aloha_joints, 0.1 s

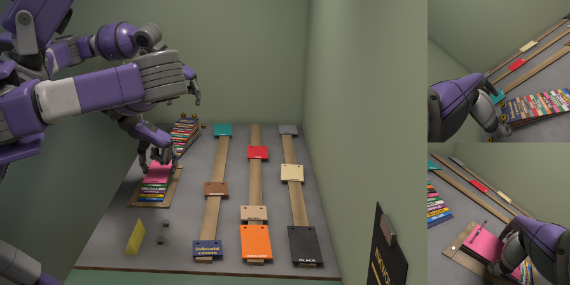R joints 136 12 -109 131 -116 96 -43, 396 8 33, 1 0 -100, 96 -28 1, 35, tips 15 13 125, 15 81 125, 6 45 63, -10 43 56. L joints 111 79 -67 115 80 -67 22, 508 308 122, 0 0 -100, -96 27 0, 49, tips 15 -3 125, 15 -90 126, 6 -43 74, -10 -40 66. Torso joints 349. Base. Camera 286 -1202 558, 19 92 -35, 98 -21 0
[1.936, 1.381, -1.174, 2.012, 1.400, -1.164, 0.380, 0.51, 0.015, -0.003, 0.125, 0.015, -0.090, 0.126, 0.006, -0.043, 0.074, -0.010, -0.040, 0.066, 2.374, 0.208, -1.900, 2.284, -2.030, 1.679, -0.758, 0.36, 0.015, 0.013, 0.125, 0.015, 0.081, 0.125, 0.006, 0.045, 0.063, -0.010, 0.043, 0.056, 0.349, 0.000, 0.000, 0.000]

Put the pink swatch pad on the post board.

[1.936, 1.381, -1.174, 2.012, 1.400, -1.164, 0.380, 0.51, 0.015, -0.003, 0.125, 0.015, -0.091, 0.126, 0.006, -0.044, 0.074, -0.010, -0.040, 0.065, 2.376, 0.210, -1.897, 2.284, -2.026, 1.679, -0.760, 0.35, 0.015, 0.012, 0.125, 0.015, 0.081, 0.125, 0.006, 0.044, 0.064, -0.010, 0.042, 0.056, 0.349, 0.000, 0.000, 0.000]
